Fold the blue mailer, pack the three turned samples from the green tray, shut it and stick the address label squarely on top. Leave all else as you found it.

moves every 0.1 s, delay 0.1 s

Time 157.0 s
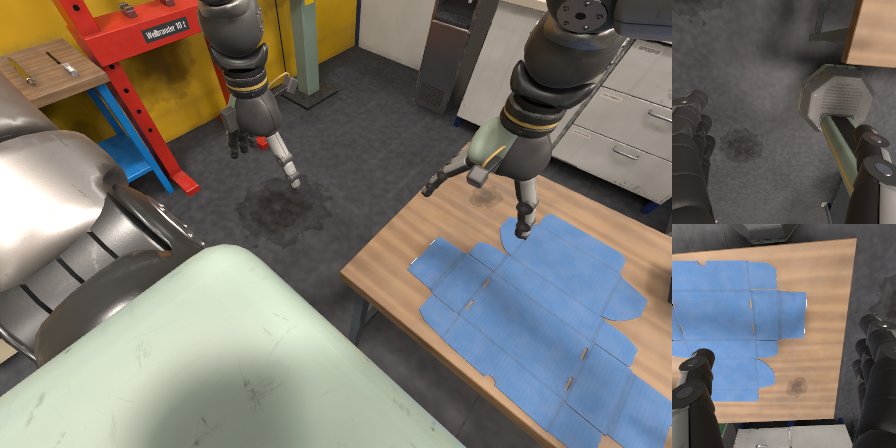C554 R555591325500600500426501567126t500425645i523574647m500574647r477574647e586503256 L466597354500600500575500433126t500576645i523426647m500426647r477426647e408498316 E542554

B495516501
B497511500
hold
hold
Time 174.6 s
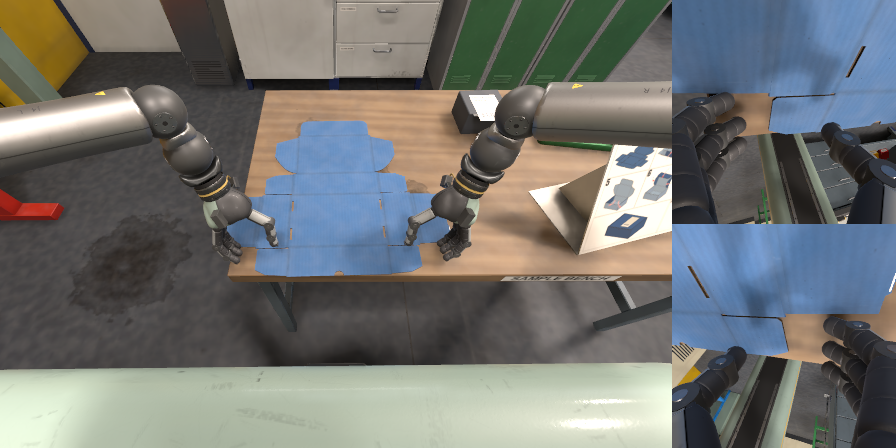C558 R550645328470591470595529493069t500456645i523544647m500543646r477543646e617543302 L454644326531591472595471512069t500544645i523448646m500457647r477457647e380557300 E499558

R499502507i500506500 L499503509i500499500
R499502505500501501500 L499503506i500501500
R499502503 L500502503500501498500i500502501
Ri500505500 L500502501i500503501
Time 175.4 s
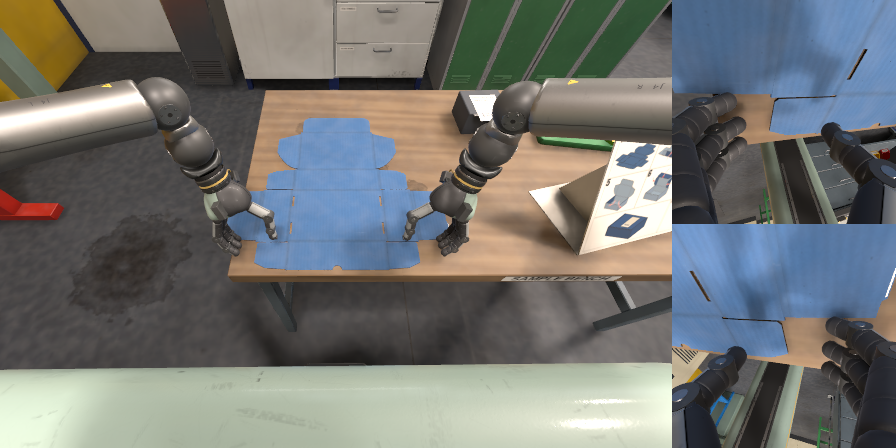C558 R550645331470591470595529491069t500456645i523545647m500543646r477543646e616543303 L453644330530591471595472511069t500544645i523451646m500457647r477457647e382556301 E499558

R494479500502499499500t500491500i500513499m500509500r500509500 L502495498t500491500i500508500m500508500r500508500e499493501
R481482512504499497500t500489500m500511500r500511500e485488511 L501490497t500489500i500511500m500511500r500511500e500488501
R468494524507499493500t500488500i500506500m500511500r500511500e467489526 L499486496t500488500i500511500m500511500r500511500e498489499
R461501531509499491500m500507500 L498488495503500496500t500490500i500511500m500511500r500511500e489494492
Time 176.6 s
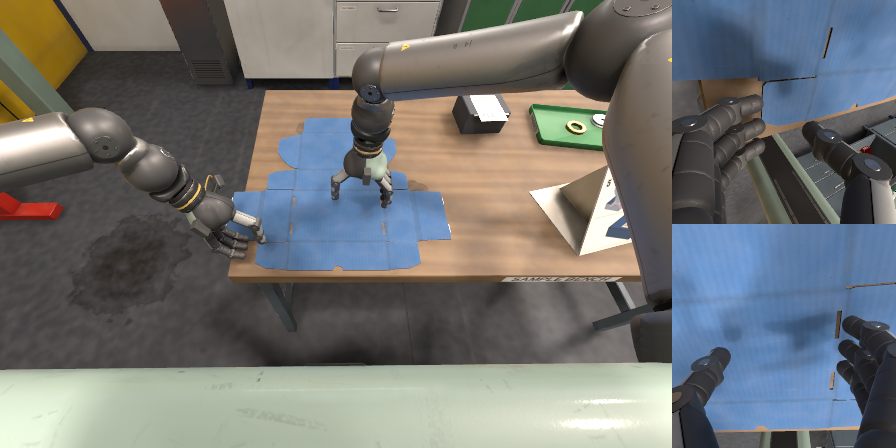C558 R513646362499600498600501500100t500440645i523559646m500558647r477558646e570539323 L453641325552585490585448504033t500526645i523473646m500475647r477475647e367556282 E499558

R498517503 L501503495507499493500t500501500m500499500r500499500
R502516499 L501502496506499494500t500501500m500499500r500499500
R502518498 L500502496504499495500
R503518499i500498501 L500502500
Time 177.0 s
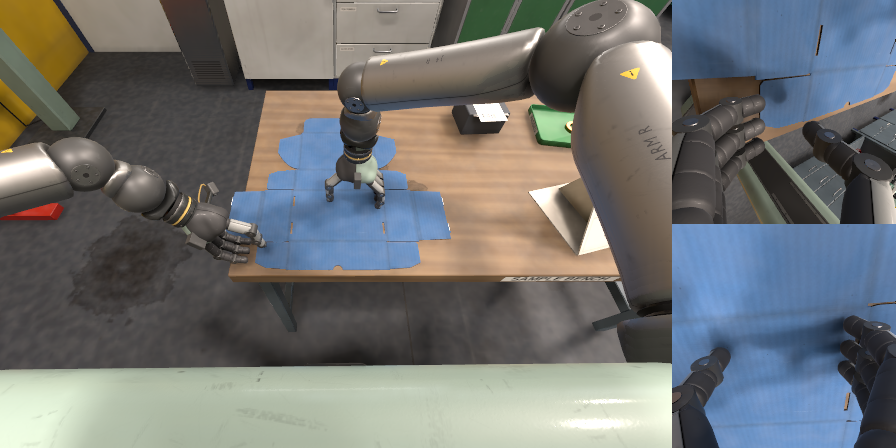C558 R511650365501600501600499500101t500440645i523560646m500559646r477559646e563543326 L453642324560580499580440500034t500526645i523475646m500475647r477475647e362558274 E499558

hold
Rm500498501r500498501 Lm500501500r500501500
Ri500497501 L501500501500500500500
hold
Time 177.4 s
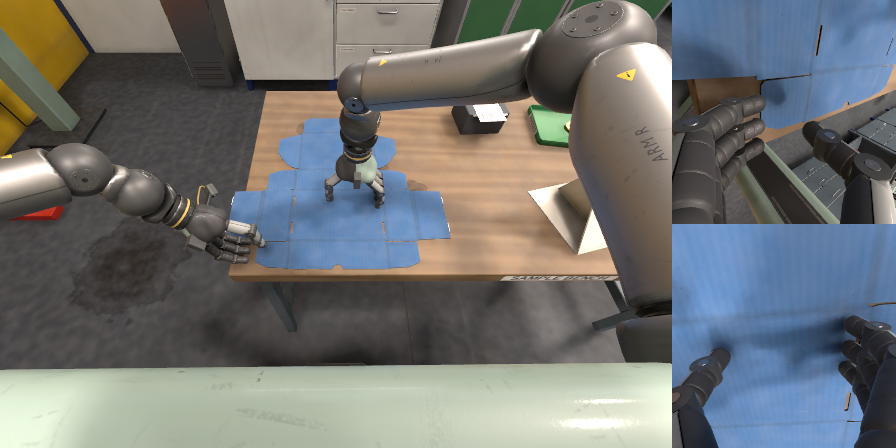C558 R511650365501600500600499500102t500440645i523560646m500560646r477560646e563543326 L453643325561579500579439500034t500526645i523475646m500475647r477475647e362559274 E499558

R503516498i500496502m500497502r500497502 L498505498500499500500
R503514498 L496510496500498500500
R503513498t500499501 L497510496
R503512498i500496501m500497501 L499507499
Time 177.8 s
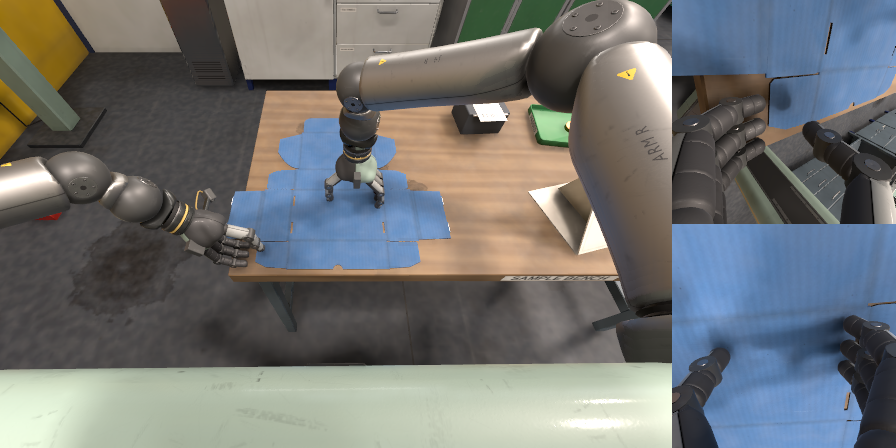C558 R511650365501600500600499500102t500440645i523560647m500559647r477559647e563543326 L452645323562579501579438501033t500526645i523475646m500475647r477475647e361560272 E499558

Ri500495501 L501504500
Rt500503500i500498500m500498500
Rt500507501i500497501m500497501r500497501 Lm500499500r500499500
Rt500512501i500495501m500495501r500495501
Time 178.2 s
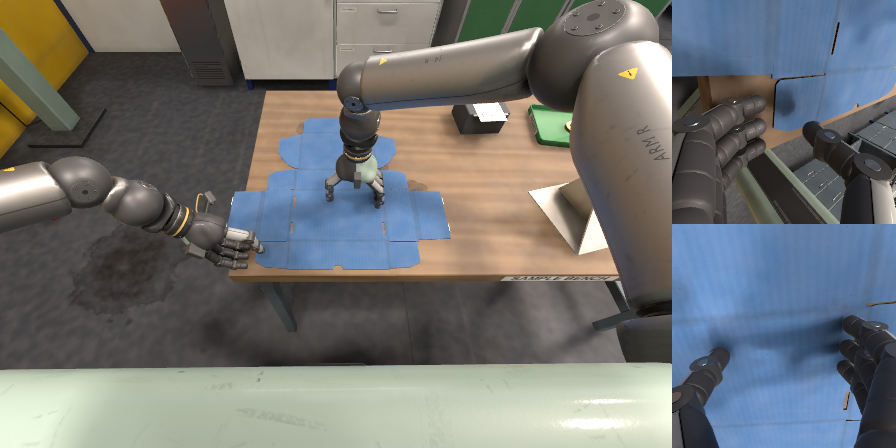C558 R511650365501600500600499500101t500440645i523559647m500559647r477559647e563543326 L451647323562579501579438501033t500526645i523475646m500476647r477476647e361560271 E499558

Rt500510501i500495501m500495501
R503513499500500501500t500509501i500495501r500495501 L507501499500501500500i500499501m500498500r500498500
Rt500508501i500496501m500495501 L513501498500502500500
R504514499t500507501m500496500 L515501499
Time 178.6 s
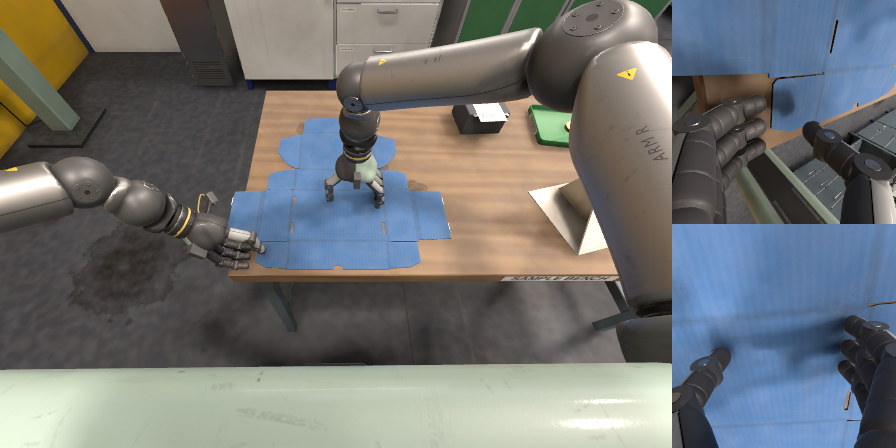C558 R511650365501600500600499500101t500441645i523560647m500560647r477560647e563543326 L453647323562579501579438500033t500526645i523476646m500476646r477476646e361560272 E499558

Rt500506501r500496500 L513501500
Rr500496501 L510501500
Rt500504501i500497501m500497501 L510501500m500499501
R503514498t500503501m500498501r500496501 L509498500
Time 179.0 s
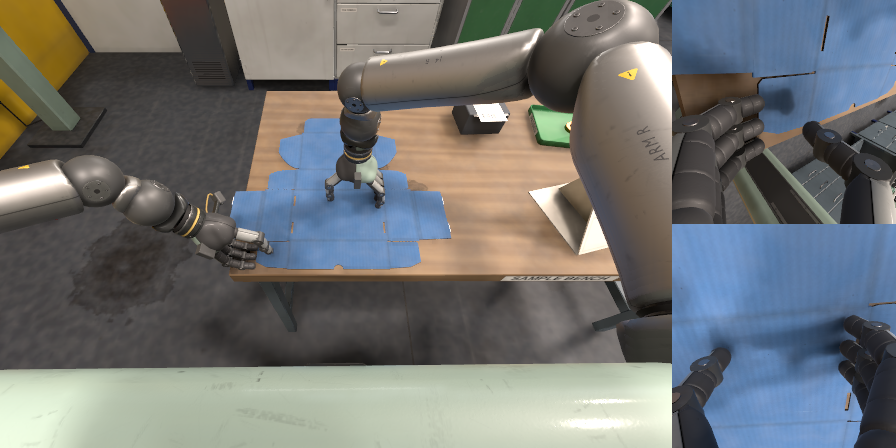C558 R511650365501600501600499500100t500441645i523560647m500559646r477560646e563543326 L456647323561579501579439500035t500526645i523474647m500474646r477475646e363561275 E499558

Rt500502501r500497501 L508494500r500501500
Ri500497501 L508490500i500504500m500503500
L507486500m500506499
Rr500496501 L508484500i500509498m500508498
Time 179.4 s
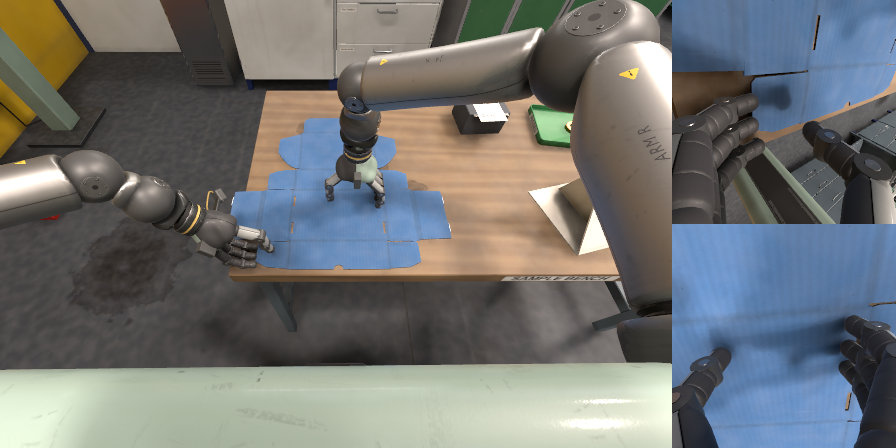C558 R511650365501600501600499500100t500441645i523561647m500559646r477560646e563543326 L457644322561580501580439500040t500526645i523469648m500469648r477475646e363560275 E499558

Rt500503501 L509484500i500510498m500509498
Rt500504501m500497501 L510485501i500511498m500510498
L511486501i500511498m500510498
L512488501
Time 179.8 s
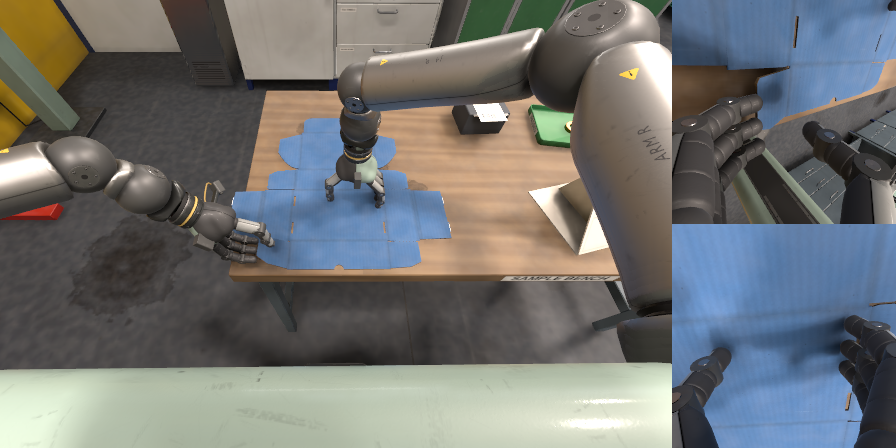C558 R511650365501600501600499500100t500441645i523561647m500559646r477560646e563543326 L459637323561580501580439500035t500526645i523474647m500474647r477476646e363558275 E499558

L510491501i500507499m500506499
L498500501i500504500m500503500
L484510501i500501500m500499501
L481517500i500497501m500496501
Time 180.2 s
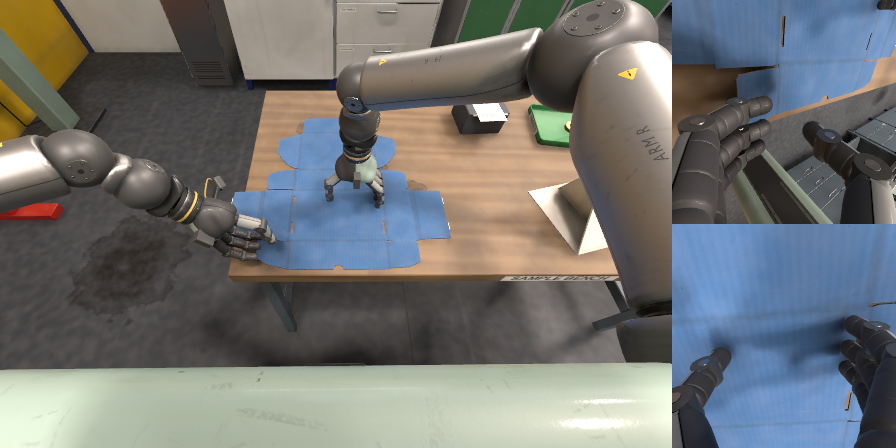C558 R510650365501600501600499500100t500441645i523560647m500559646r477560646e562543326 L459635323561579500579439500028t500526645i523481645m500481645r477476646e362558275 E499558

L486519500i500495501m500495501
L494521500i500495501
L501520500
L512513501
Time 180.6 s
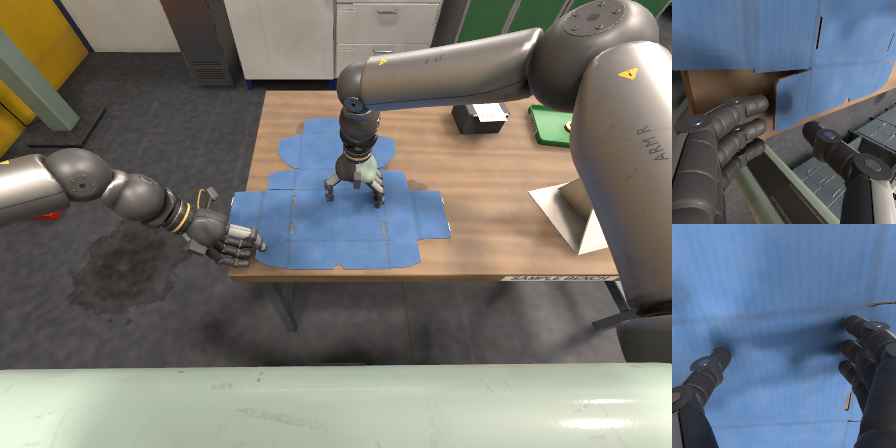C558 R511650365501600501600499500100t500441645i523560647m500559646r477560646e563543326 L454644322562579500579438500033t500526645i523477646m500476646r477476646e361560272 E499558

L520503501499500500500
L521492505496503500500
L519485508493505501500
L518482508493504501500
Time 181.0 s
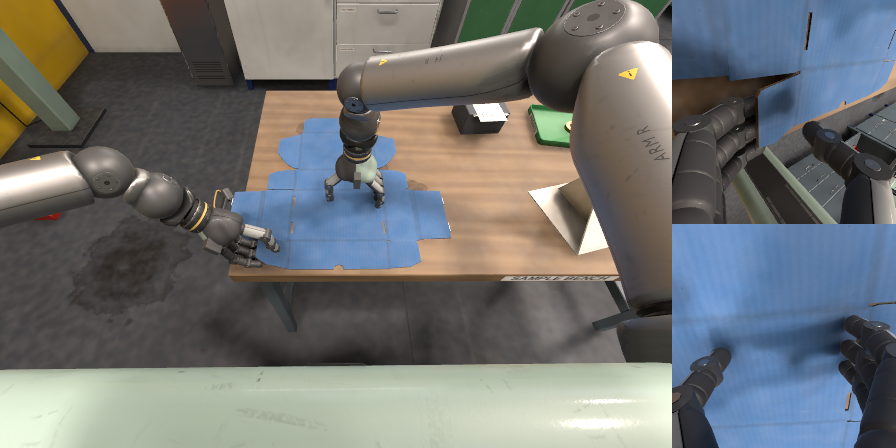C558 R511650365501600501600499500100t500441645i523560647m500559646r477560646e563543326 L461644324562579495579438500033t500526645i523476647m500475647r477476646e364562278 E499558

L519482506494503500500
L521485504497502500500
L523489501e510495515
L525492500
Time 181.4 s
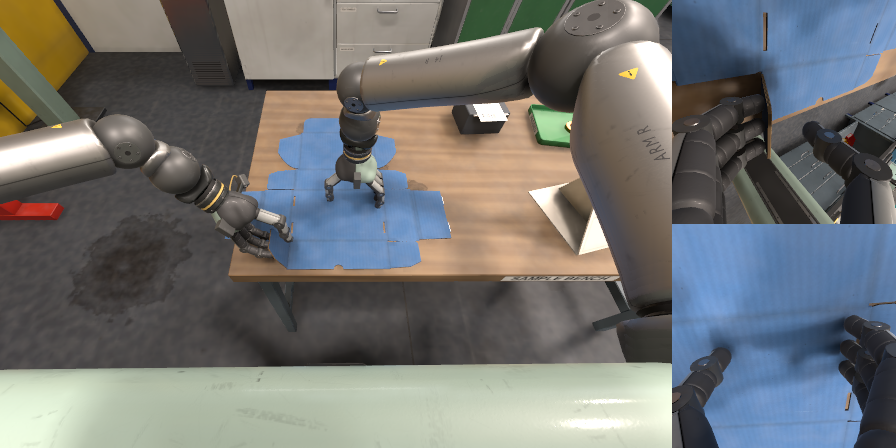C558 R511650365501600501600499500100t500441645i523561647m500559646r477560646e563543326 L469637325561578487579439501034t500526645i523475647m500475647r477475646e370560287 E499558

L526497500
L526503500
L524508500
L521511500i500502499
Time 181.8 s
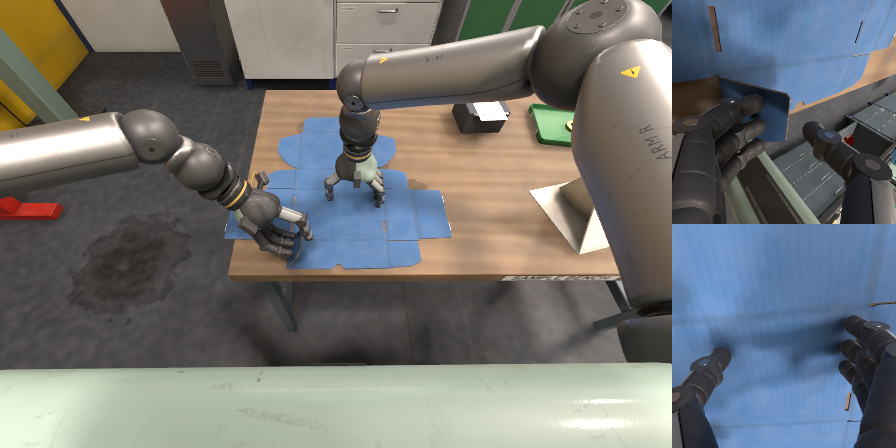C558 R510649365501600501600499500100t500441645i523561647m500559646r477560646e563542326 L480636325561578487579439501034t500526645i523474647m500475647r477475646e375560294 E499558

L518513500i500503499
L513513500i500502500
L506509501
L491494501
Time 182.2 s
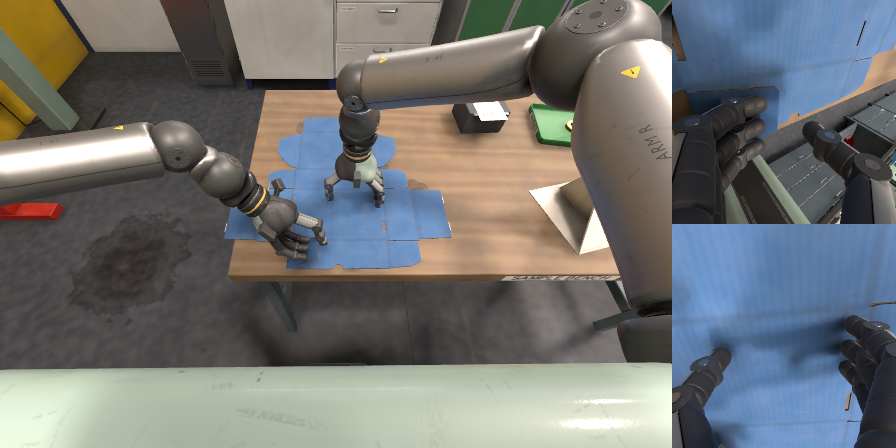C558 R510649365501600501600499500100t500441645i523561647m500559646r477560646e563542325 L486641325561578487579439501034t500526645i523476646m500475647r477475646e380564299 E499558

L475480501
L462480506501500500500
L457489513i500499500
L460496526502500500500
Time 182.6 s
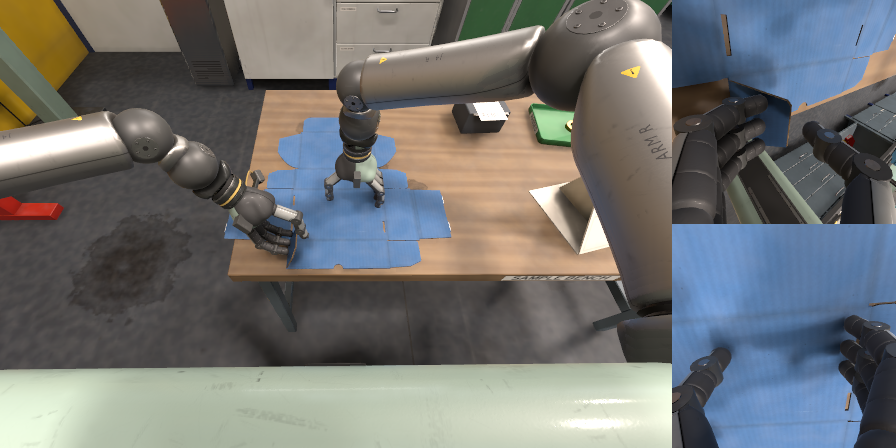C558 R510649365501600501600499500100t500441645i523560647m500559646r477560646e563542326 L473635327561578489579439500034t500526645i523477646m500475647r477475646e374560293 E499558

L467500536503500500500i500499500
L476503544502499500500i500499500e507495511
L485505548502498500500e514497518
L488506551503498500500e518497522
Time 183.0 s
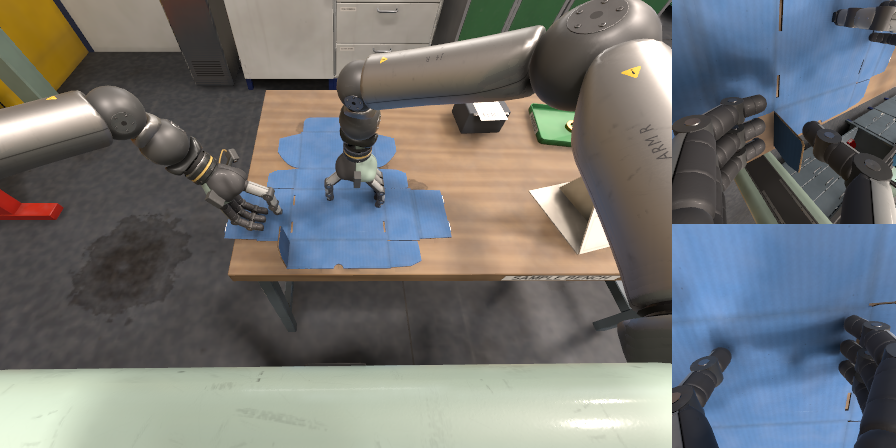C558 R511649365501600501600499500100t500441645i523560647m500559646r477560646e563542326 L460635344562578492579438499034t500526645i523476646m500475647r477475646e372557291 E499558

L489507550502498501500e522500524
L489507550502497501500e524501524
L490507550503497500500
L490506549503498500500
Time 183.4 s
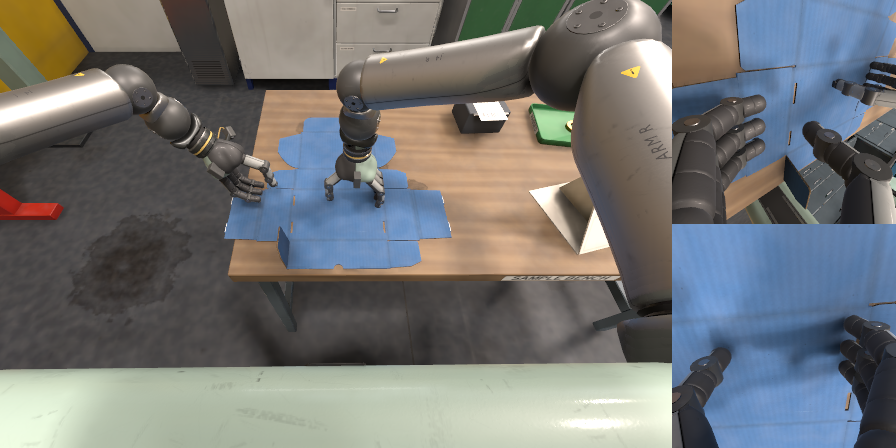C558 R510650365501600501600499500100t500441645i523561647m500559646r477560646e563542325 L455638365562579496579438500034t500526645i523475646m500475647r477475646e381557300 E499558

L491508544502498501500
L496512531502498501500
L501517516
L501517505
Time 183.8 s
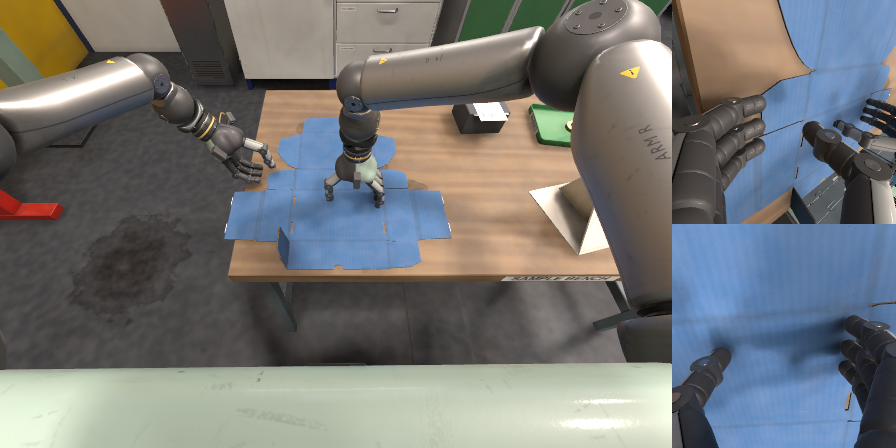C558 R510650364501600501600499500100t500441645i523560647m500559646r477560646e563542325 L451643381562579499579438500034t500526645i523475646m500475647r477475646e393558310 E499558

L501512501
L501507500
Lr500499500
hold
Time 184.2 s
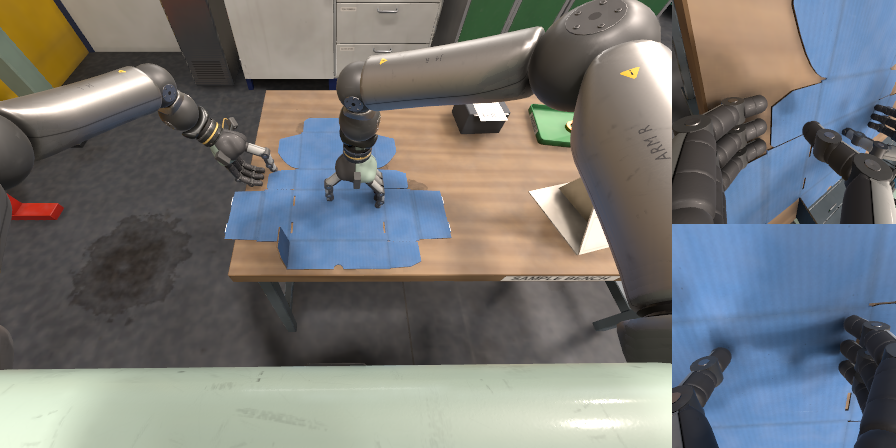C558 R510650365501600501600499500100t500441645i523561647m500559646r477560646e563542326 L451647382562579500579438500032t500526645i523477646m500477646r477477646e396561311 E499558

Li500498501m500498501r500498501
L502502500
L506501501i500497501m500497501r500497501
L510500502
L512500502
L512501501m500497500
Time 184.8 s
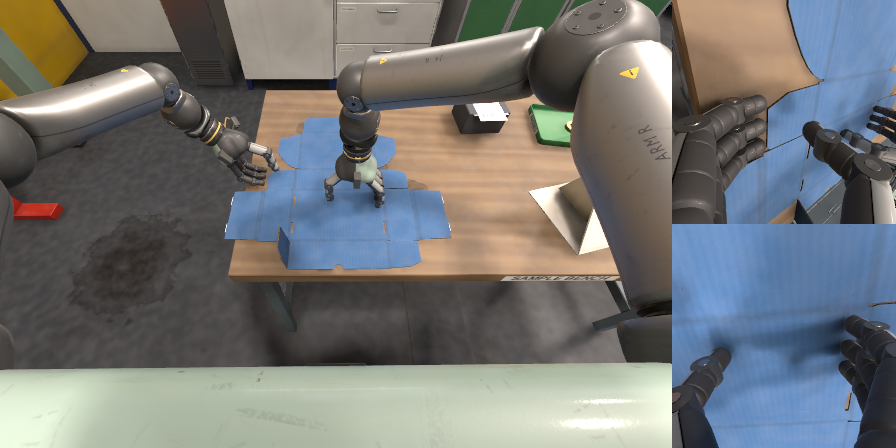C558 R510650365501600501600499500100t500441645i523561647m500559646r477560646e563542326 L453647383561579500579439500033t500526645i523476646m500476647r477476646e397561312 E499558

L510501500
L510501499
Ri500496501 L509498499i500501500m500500501
Rt500505501r500495501 L508494499
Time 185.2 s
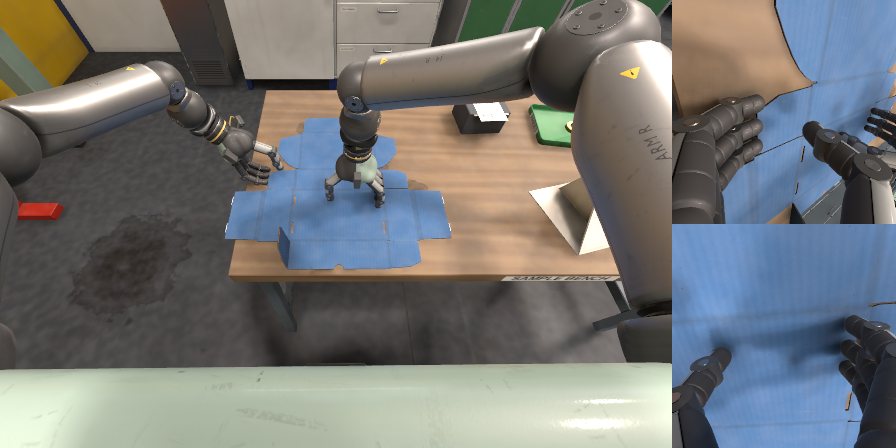C558 R511650365501600501600499500100t500441645i523561647m500559646r477560646e563543326 L456646383561579500579439500036t500526645i523474647m500472646r477472647e398561313 E499558

Rm500496501 L507490499m500504500r500504500
L507487499m500507499r500506499
L508485499m500508499r500508499
L509484499m500510498r500509499
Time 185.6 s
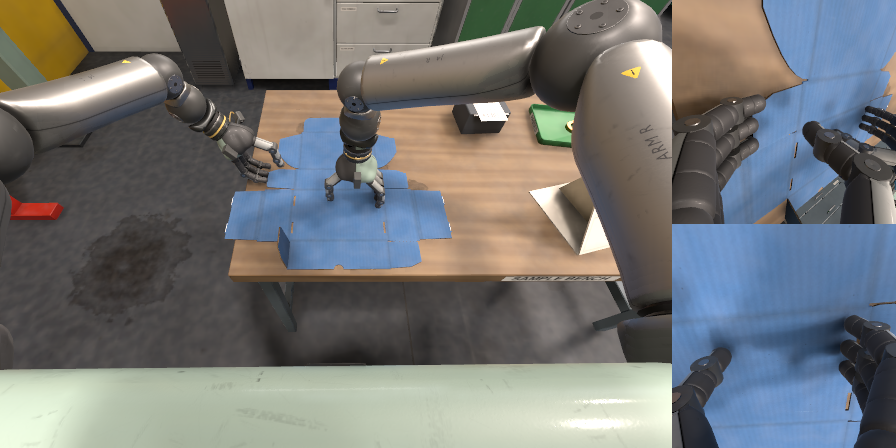C558 R511650365501600501600499500100t500441645i523561647m500559646r477560646e563542325 L457642383561580500580439500040t500526645i523475647m500469648r477469648e397559312 E499558

L511485499m500510498r500510499
L512487499m500510498r500510498
L513489499m500509498
L511492499r500506499
